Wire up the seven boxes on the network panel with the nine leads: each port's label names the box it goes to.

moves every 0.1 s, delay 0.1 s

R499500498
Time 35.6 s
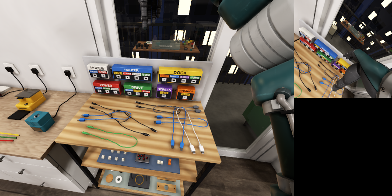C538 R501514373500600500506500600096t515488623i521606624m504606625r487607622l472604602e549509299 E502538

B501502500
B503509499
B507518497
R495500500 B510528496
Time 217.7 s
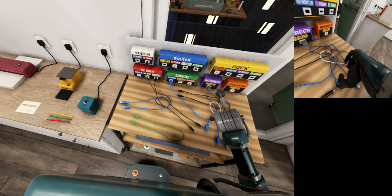C557 R592643312495595531599501512027t516518606i516576607m507544574r490540566l478539559e581622217 E506557

B503560526
B503554524
B503547521
B503538516
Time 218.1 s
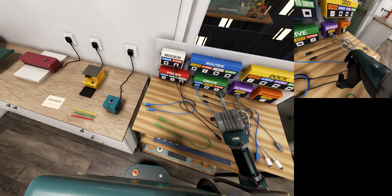C557 R593643312496595531599501512027t516518606i516576607m507544574r490540566l478539559e586622215 E506557

B502528512
B501517507
hold
hold
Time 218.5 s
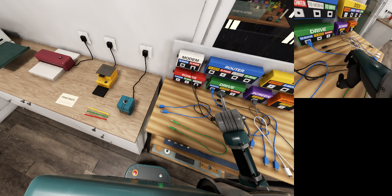C557 R593643312496595531599501512027t516518606i516576607m507544574r490540566l478539559e586622215 E506557

hold
hold
hold
hold
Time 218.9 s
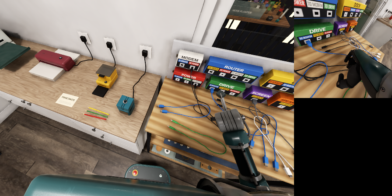C557 R592643312495595531599501512027t516518606i516576607m507544574r490540566l478539559e585622215 E506557

hold
hold
hold
E491499
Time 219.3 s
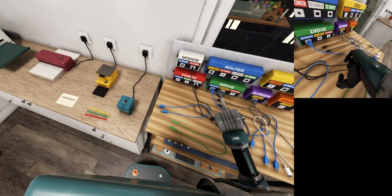C557 R593643312495595531599501512027t516518606i516576607m507544574r490540566l478539559e585622215 E506557

E468497
E436494
E403490
E378488
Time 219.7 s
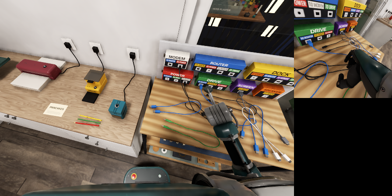C555 R573644330489595529594501534027t516518606i516576607m507544574r490540566l478539559e587622234 E493556

E364486
E364487
E379488
E406491
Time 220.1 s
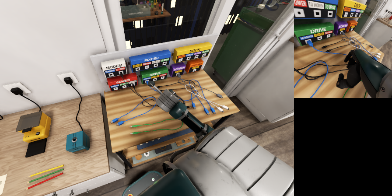C552 R509645355475595518561501579027t516518606i516576607m507544574r490540566l478539559e573623282 E460553

E442494
hold
hold
hold
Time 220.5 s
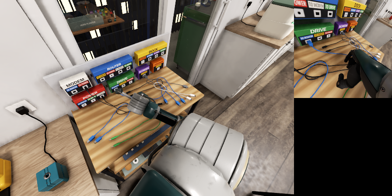C551 R485645354471595513544501590027t516518606i516576607m507544574r490540566l478539559e561624295 E449552

hold
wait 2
R499500507500499500500t500502500i500498500
R498500516500496501500t501507500i501493500
R498501521501491502500t502511500i502489500
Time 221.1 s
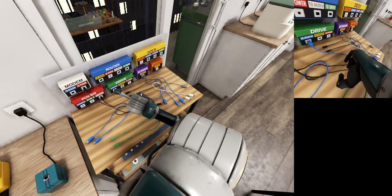C551 R484645356471595512542501591026t516519606i516574607m507544574r490540566l478539559e561623297 E448552

R499502522501487502500t501510500i501489501
R499502522501484503500i500495500
R498502523501482503500t500504500i500497500
R498503524501481503500t500495499e518478515
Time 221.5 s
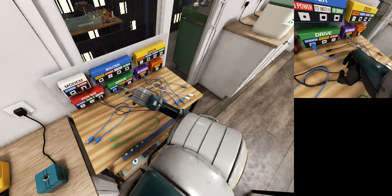C551 R483646366466594507522501597009t517530606i518563608m507544574r490540566l478539559e568617301 E448552

R498504524501482504500t500498499i501494498m500500498r500501498l501500499e516477516
R498504524501482504500t500501500i500499500m499500500r500501500l501500500
R497505523500482504500r500500501
R496506523500482504500m500500501
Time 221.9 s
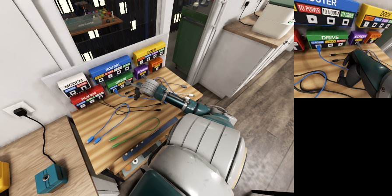C551 R482648377461592497495501600008t517530606i518560607m506544573r490541565l479539559e573607309 E448552

R496507523500481503500t501503499i501497499m500500499r500500499l500500499
R496508522500481503500t500501500i500501500m500500501r499500500l500500501
R496510521499482504500m500500501r499500500l500500501
R496512520499483504500m500500501r500500501
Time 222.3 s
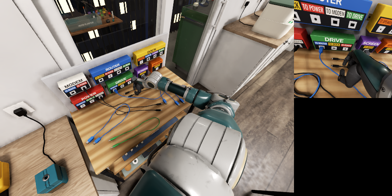C551 R480652386459590485467501594006t518532606i518561607m506544574r490540566l479539560e572597319 E448552

R496512518500484503500
R496512513500485502500
R496512508500488502500
R496512504500491502500
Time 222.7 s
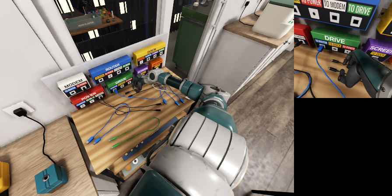C551 R479658394460588474446501584006t517532606i518562608m506544575r490540566l479539560e563600324 E448552

R498512502500495501500
R499509501500498500500
R500506499500499500500
R500503499
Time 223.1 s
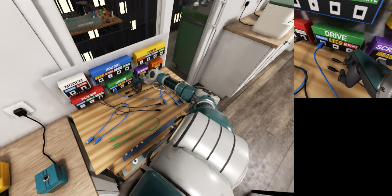C551 R478662395461588471441500581006t517532606i518562608m506544575r490540566l479539560e558603324 E448552

hold
hold
hold
R499499497
R498500496500501500500
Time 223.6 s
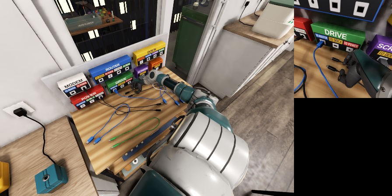C551 R478663395461587471441500580006t517532606i518562608m506544575r490540566l479539560e558604324 E448552

R497500495500502500500
R497501494
R497501494501502499500
R497500495
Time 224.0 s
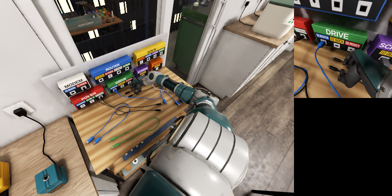C551 R477664394461587472442500581006t517532606i518562608m506544575r490540566l479539560e559604324 E448552

R498501496501502500500
R498502495500502500500
R498503495500502500500
R498502496500502500500
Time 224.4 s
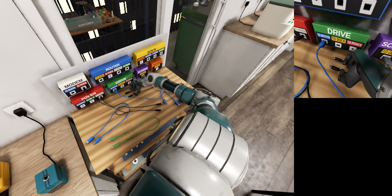C551 R476665392460588474445500583006t517532606i518562608m506544575r490540566l479539560e560604323 E448552

R498503496501502499500
R498503497
R499504497500501500500
R500504498500501500500
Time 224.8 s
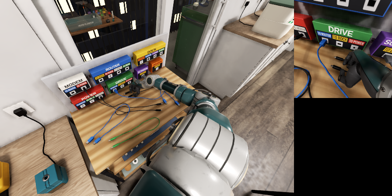C551 R475667391460588475447500585006t517532606i518562608m506544575r490540566l479539560e560605322 E448552

R500504498500501500500
R500503498
R500503499
R500503499
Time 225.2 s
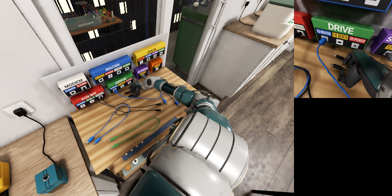C551 R475669391460588475448500585006t517532606i518562608m506544575r490540566l479539560e559606322 E448552

R500502498
R500499498
hold
R500499499
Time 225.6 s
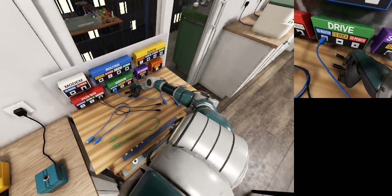C551 R475669391460588475448500585007t517532606i518562607m506544575r490540566l479539560e559606322 E448552

Ri499499501
hold
hold
hold
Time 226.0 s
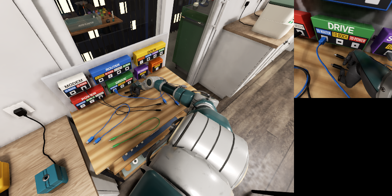C551 R475669391460588475448500585006t517532606i518562608m506544574r490540566l479539560e559606322 E448552

Rt500504500i500495500
Rt500505500
Ri501494499
Ri501494499
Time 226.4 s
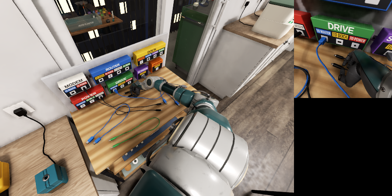C551 R475669391460588475448500585000t517535606i518558608m506543574r490540566l479539560e559606322 E448552

Ri501495500
Rt501501499i501496498m500500499r500500499l500500499
R500500498t501508495i502491494m500500497r500500497l500500497
Rt502515492i503486491l501500497
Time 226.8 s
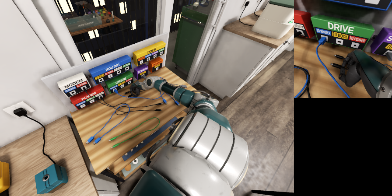C551 R475669391460588475448500585000t518536606i520553608m506544574r490540566l479539559e559606322 E448552

R500500499t501512494i501488493m500500497r500500497
Rt501509496i500491495m500500497r500500497l501501497
Rt501511495i502490494m500500497r500500497
R500501498t501512493i502488492m500500497r500500497l500500498
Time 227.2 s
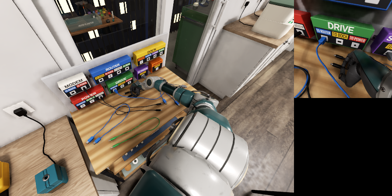C551 R475669392460588475448500585000t518536606i519553608m506544570r490540562l479540556e559606322 E448552

Rt502514492i503487491m500500497r500500497l500500498
Rt502516491i503486490m500500497l500500498
Ri503485490m500500497r500501497l500501498
Rm500500497l500501498
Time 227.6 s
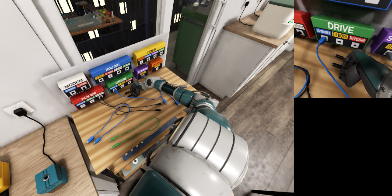C551 R475669392460588476448500585000t518537606i519553608m506544566r490540559l479540553e559606322 E448552

Rm500501498
R500498498m500501498r499501499l500501499
R501490498
R502478497t502513492i503487491r500502499
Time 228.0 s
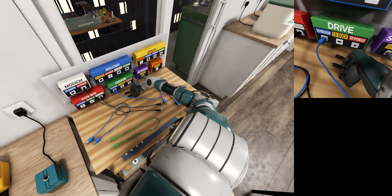C551 R475669391460588475448500585000t518537606i519553608m506545563r490541557l478541551e560605322 E448552

R504464493t501509495i502491494
R506458486t501508496i502492495
R507458476t501509495i502491494
R505465465500501500500t501511494i502489493
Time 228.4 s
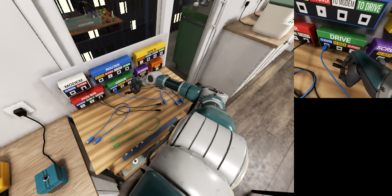C551 R477654387460588476448500585000t518537607i520553608m506545562r490543556l478542551e571594322 E448552

R499475456500504500500t502512493i501489492e526481490
R494484452499508499500t502514492i502487492e518502481
R491491456499513499500t502515491i503486491e508524474
R489495464500517500500t502516490i503486490
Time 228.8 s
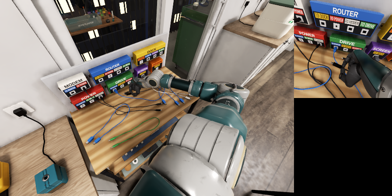C551 R475644369459589479456500590000t517537606i519552608m506545562r490543556l478542551e578594315 E448552

R488498468500518500500
R486499469500518500500i503485490
R484500470500518500500
R482501471500518499500t503515491i503487491
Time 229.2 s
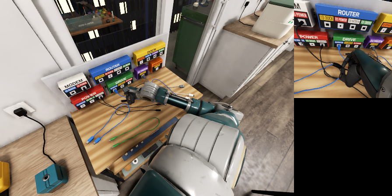C551 R470643356454588491481500598000t516537606i519552608m506545562r490543556l478542551e572613302 E448552

R480502472500518499500i503486490
R479502473500518499500t503514492i503487492
R478503474501518499500t502510495i502491495
R476504476501518500500t502512493i502489493
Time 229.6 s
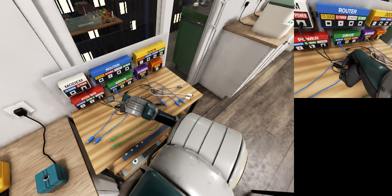C551 R461644345454589504509500600000t516537607i519552608m506545562r490543556l478542551e555628292 E448552

R474504478500519500500t503514492i503488492
R473505480500519499500t502511494i502490494e450518482
R472506483500518499500t502509495i501492495e451513485
R471507488500518499500e450509485
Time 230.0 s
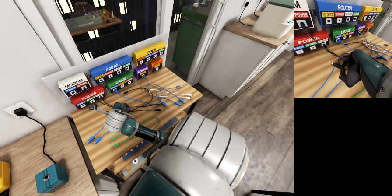C551 R450646337457589517537500593000t516537607i519552608m506545562r490543556l478542551e533637284 E448552

R470508493500518499500e449505487
R470508499500518500500i496494496e451501491
R473509506500518500500
R476510513500518500500
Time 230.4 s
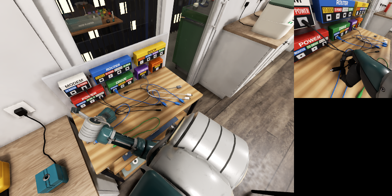C551 R437650337464589528561500579000t515537607i520552608m506545562r490543556l478542551e511637280 E448552

R481509520501517500500t503506497i501494497m500500501r499500501
R486508522501516500500t503507497i501494496m500500502l501500501
R490506521500514500500t503508496i502493496m500500503r500499502l501499502e472489512
R492504519500511500500e480489518
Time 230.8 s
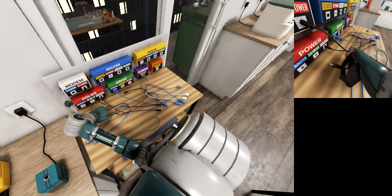C551 R430654346472589537579499562000t516537607i519552608m506545564r490543557l478542552e497633283 E448552

R494503517500508500500t502509495i501492495e487490520
R495502514500504500500t502509495m500500499r500501499l500500499e490493515
R496500509500502500500l500501499e493495508
R497499504m500500498r500501498l500501499
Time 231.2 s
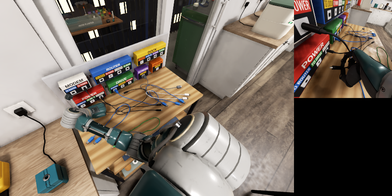C551 R428656353476589539584499554000t516537607i523551608m506545565r490542558l479541553e493630288 E448552

R499499501l500501499
R500500500
hold
hold
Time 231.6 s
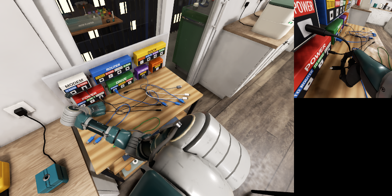C551 R427656355476589539585499553000t515537607i523551608m506545563r490543556l478542551e492630289 E448552

hold
hold
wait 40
R497501504498502498500
R494504510495505497500
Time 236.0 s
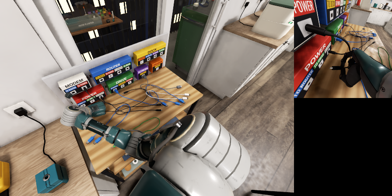C551 R427656355478590538585499552000t515537607i523551608m506545563r490543556l478542551e490629290 E448552

R493505513494507497500
R495504511494507497500
R497502507496505498500
R498501504498502499500
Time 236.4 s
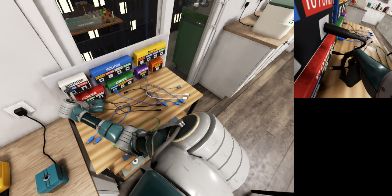C551 R425658360484593533590500544000t515537607i523551608m506545563r490543556l478542551e484624293 E448552

hold
hold
hold
hold
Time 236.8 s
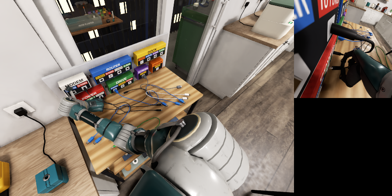C551 R425659361485594532590500543000t515537607i523551608m506545563r490543556l478542551e482623294 E448552

hold
R500499500
R500499501
R499499501
R499498501
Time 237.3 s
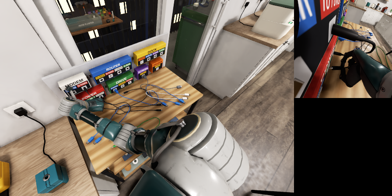C551 R425659362485594532590500544000t515537607i523551608m506545563r490543556l478542551e481622295 E448552

R499498500
R499499500
R498499500
R498499500
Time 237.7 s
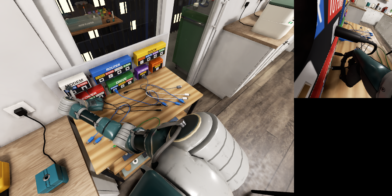C551 R424658362485594532590500543000t515537607i523551608m506545563r490543556l478542551e481622295 E448552

R498499500
Rt503510494i498492494e500498505
R498498500t504512493i499490493
R501499499t504511494i499490494e499500498
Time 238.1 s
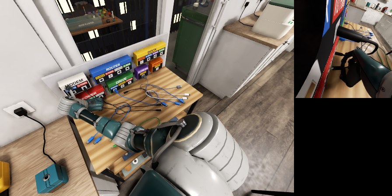C551 R424658363485594532590500543000t514538606i522551608m506545563r490543556l478542551e481621296 E448552

Rt504508496i500493495m500500501r500500501l501499501
Rt505505498i501495497m500500502r500499502l501499502
Rm500499504r500499503l501499503
Rt504505498m500499504r500499503l500499503
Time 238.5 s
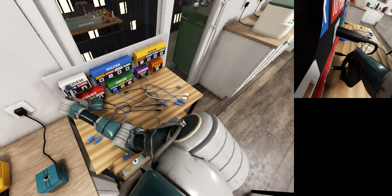C551 R424658362485594532590500544000t514537607i520552608m506544565r490542558l479541552e481622295 E448552

hold
Rr500499502
Rr500500501
hold
Rr500500499
R498497498500499500500
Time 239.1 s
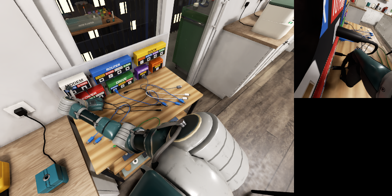C551 R424658362485594532590500544000t514537607i520552609m506544568r490541561l478540555e481622295 E448552

R497496497e501498505
R497496497501499501500e502498507
R497496498e502498506
R497496498501499500500r500500501
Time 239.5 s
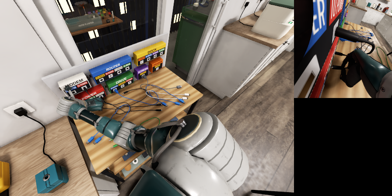C551 R423658362484593532589500545000t514537607i520552609m506544568r490541560l478540555e481622296 E448552

R496495498501498500500m500500501
R495495498l501500501
R495495498501499501500t504506497i501494496
R495495499501499501500t504507496i501493495
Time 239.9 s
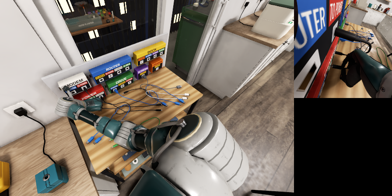C551 R422656361483593533589499546000t514537607i520553609m506544569r490541561l479540556e481622297 E448552

R495495499t504508496i501492495
R496495500501499501500i501491495m500500499r499500499l500500499
hold
Rt504509495i502490494
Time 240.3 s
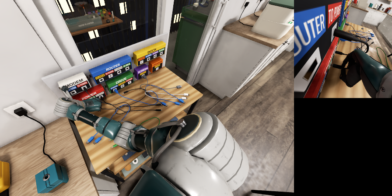C551 R421655360482593533588500547000t515538607i520553609m506544568r490541561l479540555e481622297 E448552

hold
R497497501t504511494i502489493m500500499r500501499l500500499
hold
Rt504512493i502488492m500501498r500501498l500501499
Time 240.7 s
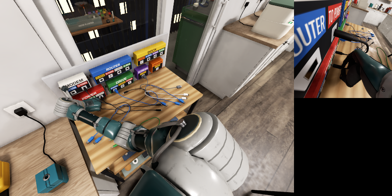C551 R421655360482593533588500547000t515538607i519553608m506544567r490542560l478540554e481622297 E448552

hold
Rt505513492i503487491l501500499
R497498502501502501500t504514492i502486491
R496498502502504501500t504514491
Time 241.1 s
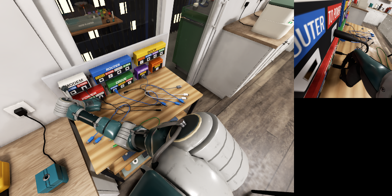C551 R421655360482593533589500546000t514538607i519553608m506545566r490542558l479541553e481621297 E448552

R495497503503502501500t505515491i503486491
R495497505503498502500i503485490
R494497506502496502500t505516490
R493497507502496501500i503484489
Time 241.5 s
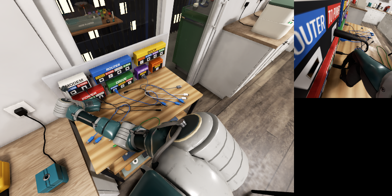C551 R420656361481592536588500547000t514538607i519553608m506544566r490542558l479541553e481622297 E448552

R492497508502497501500t505517489m500500499
R491496509503497502500i504483488
R491497508502497502500t506518488i504482487r500500499l500501499
R491497508502496502500
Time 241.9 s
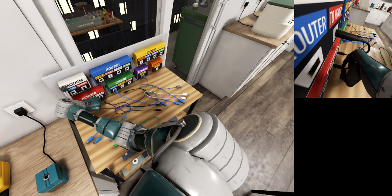C551 R419655362479591537587500549000t514538607i519553608m506544565r490542558l479541553e481622298 E448552

R490497509t506519487m500500499
Ri505481486
hold
Rt506520486i505480485r500501499
hold
Rt506521485i505479484m500500499l500500499
Rt506520486i505480486r500500499
